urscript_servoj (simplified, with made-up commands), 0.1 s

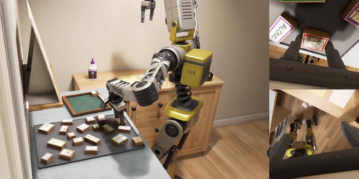R joints -24 140 54 84 -45 107 -144, 386 -254 451, 0 0 -100, 0 -100 0, 110. L joints 100 108 -127 138 -100 74 91, 194 334 34, -10 -18 -98, 87 -49 0, 51. Torso joints 453. Base. Camera -419 1330 756, 43 -80 -42, -86 -50 7
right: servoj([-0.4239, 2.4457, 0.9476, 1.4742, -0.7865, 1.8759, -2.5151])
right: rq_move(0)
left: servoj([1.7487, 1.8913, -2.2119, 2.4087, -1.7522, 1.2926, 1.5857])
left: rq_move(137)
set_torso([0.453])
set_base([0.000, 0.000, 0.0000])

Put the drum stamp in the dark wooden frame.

left: servoj([1.7511, 1.8992, -2.1942, 2.4165, -1.7405, 1.3096, 1.5844])
left: rq_move(158)
